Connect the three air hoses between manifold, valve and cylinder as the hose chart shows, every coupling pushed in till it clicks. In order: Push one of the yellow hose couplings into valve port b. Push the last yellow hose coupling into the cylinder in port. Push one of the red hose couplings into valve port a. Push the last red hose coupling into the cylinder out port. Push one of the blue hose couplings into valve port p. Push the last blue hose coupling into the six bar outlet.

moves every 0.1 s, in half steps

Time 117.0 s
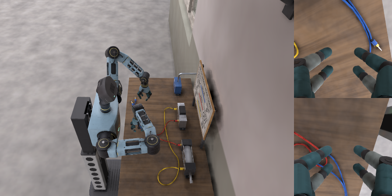C546 R487839495500600500401500489035t518474631i519526631m481526631r481473631e510779423 L498834572499600500408499540036t519526631i519474631m481474631r481526631e439732583

B498518500
B497526500
B497533500
R498500504 B496539500
B495545500
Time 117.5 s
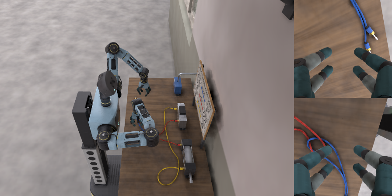C546 R486839510500600500401500489035t518474631i519526631m481526631r481473631e509779438 L497834587499600500408500540036t519526631i519474631m481474631r481526631e438732598

B495550500
B495554500
B494557500
B494560501
B494561501
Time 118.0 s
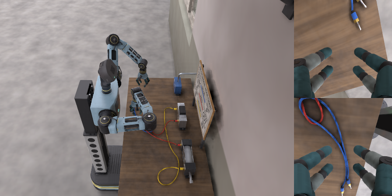C546 R483839540500600500401500489035t518474631i519526631m481526631r481473631e506779468 L494834617499600500408500540036t519526631i519474631m481474631r481526631e435732628

B494561500
B494559500
B494557500
B494554500
B495550500
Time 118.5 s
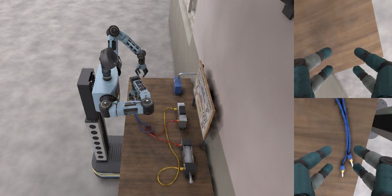C546 R480839570500600500401500489035t518474631i519526631m481526631r481473631e503779499 L491834647499600500408500540036t519526631i519474631m481474631r481526631e432732660

B495544500
B496538500
B497532500
B497525500
B498517500
